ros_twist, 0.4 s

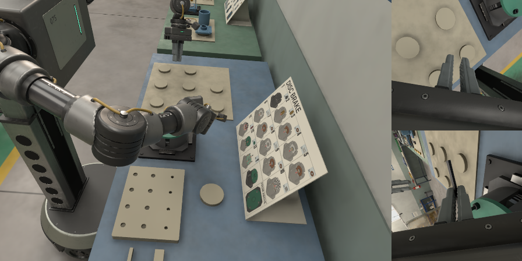R 544 -13 122, -18 84 -52, 18 -49 -85, 5. L 451 227 186, 2 -44 -90, -69 -66 31, 12. Base. Camera 583 -790 769, -2 72 -70, 99 9 6

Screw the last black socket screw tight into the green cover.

right_twist: {linear: {x: 0.002, y: -0.011, z: -0.004}, angular: {x: 0.00, y: 0.00, z: -0.27}}
right_gripper: {position: 0.000}
left_twist: {linear: {x: 0.000, y: 0.000, z: 0.000}, angular: {x: 0.00, y: 0.00, z: 0.00}}
left_gripper: {position: 0.012}
cmd_vel: {linear: {x: 0.000, y: 0.000}, angular: {z: 0.000}}
